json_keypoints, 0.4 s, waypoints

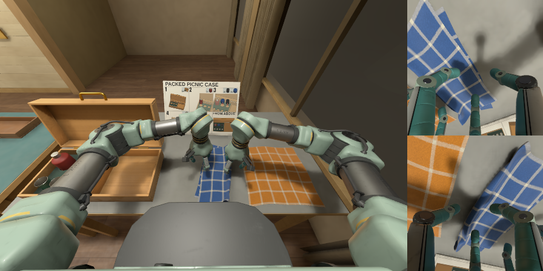R 435 -132 858, 0 3 -100, 16 99 3, 63, tips 0 -40 147, 34 19 146, -35 20 146. L 457 2 858, -1 -4 -100, 15 99 -4, 64, tips 0 40 146, 35 -20 147, -35 -20 147. Base. Head 0 46. Camera 107 -2 1391, 69 0 -72, -1 -100 0
{"right": {"points": [434.3, -135.8, 978.4, 428.0, -173.5, 857.3, 441.3, -91.2, 859.7], "thumb": [0.0, -39.8, 146.6], "index": [34.3, 19.3, 146.3], "middle": [-34.6, 20.1, 146.4]}, "left": {"points": [458.0, 6.8, 978.4, 463.6, 43.8, 856.9, 450.6, -39.1, 860.0], "thumb": [0.0, 39.8, 146.5], "index": [34.8, -19.9, 146.6], "middle": [-34.7, -19.8, 146.8]}, "base": [0.0, 0.0, 0.000], "head": [-0.007, 0.799]}

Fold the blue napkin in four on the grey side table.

{"right": {"points": [435.0, -135.1, 969.5, 428.6, -173.2, 848.4, 442.0, -90.4, 850.7], "thumb": [0.0, -39.3, 146.5], "index": [34.2, 20.3, 146.3], "middle": [-34.4, 20.1, 146.5]}, "left": {"points": [458.9, 7.0, 968.8, 464.8, 44.0, 847.3, 451.1, -38.9, 850.5], "thumb": [0.0, 39.5, 146.3], "index": [34.2, -19.4, 146.5], "middle": [-34.3, -19.5, 146.4]}, "base": [0.0, 0.1, 0.000]}
